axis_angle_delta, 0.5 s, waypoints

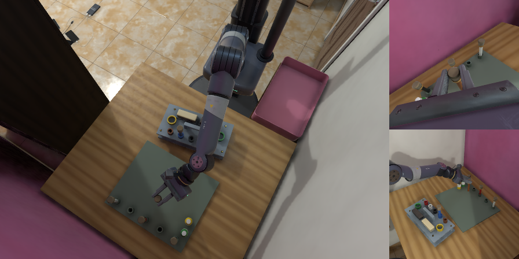R 816 26 188, 76 -41 -50, -47 -88 0, 26. Base. Camera 824 168 1116, -31 -14 -94, -44 90 1

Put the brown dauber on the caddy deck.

position: -17.9 -7.1 2.9; rotation: 0.00 0.01 -1.00 32.2; gripper: 2.0
base: 0.0 0.0 0.0
